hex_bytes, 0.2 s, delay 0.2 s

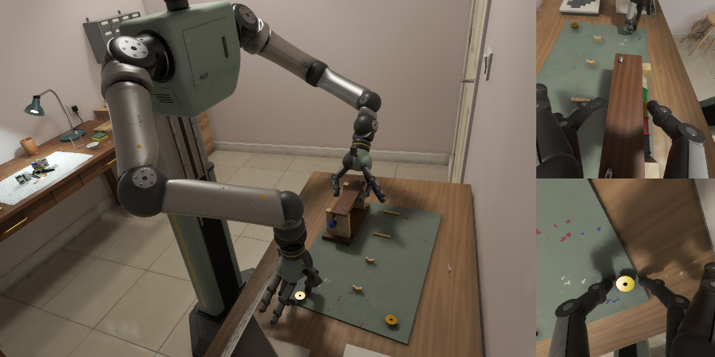R -26 738 643, 1 100 0, -80 1 -61, 37, tips 0 -28 145, 23 103 129, 0 27 147, -23 103 129. L 162 645 934, -37 67 -64, -87 0 49, 62, tips 0 40 145, 23 -102 129, 0 -39 146, -23 -96 134. Base. Camera 762, -7 51 86, 99 15 0

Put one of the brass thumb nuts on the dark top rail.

800800800800800800E3B8008178008008008008007D3800800800800800800800800800800808800800800800800800800800800800800800800800800
